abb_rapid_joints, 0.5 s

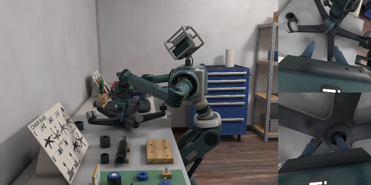R joints 84 -13 -89 60 -96 88 82, 457 141 807, 1 1 -100, -16 -99 -1, 64. L joints 56 86 -37 109 -58 77 -43, 414 318 985, 27 -61 -75, -92 -39 -1, 60. Torso joints 278. Base. Camera 13 1789 1326, 19 -96 -20, -98 -19 -3
T_ROB_R: MoveAbsJ [84.2,-12.7,-89.4,60.0,-96.4,88.2,81.8], vmax, fine, tool0;
T_ROB_R: g_MoveTo 64.2;
T_ROB_L: MoveAbsJ [55.9,85.7,-37.5,109.3,-58.3,76.9,-42.7], vmax, fine, tool0;
T_ROB_L: g_MoveTo 60.4;
Set_torso [277.7];
Set_base [0.0,0.0,0.0];

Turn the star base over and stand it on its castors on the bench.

T_ROB_R: MoveAbsJ [83.2,-12.8,-90.2,59.6,-97.1,87.2,81.7], vmax, fine, tool0;
T_ROB_R: g_MoveTo 24.2;
Set_base [-0.1,0.2,0.0];
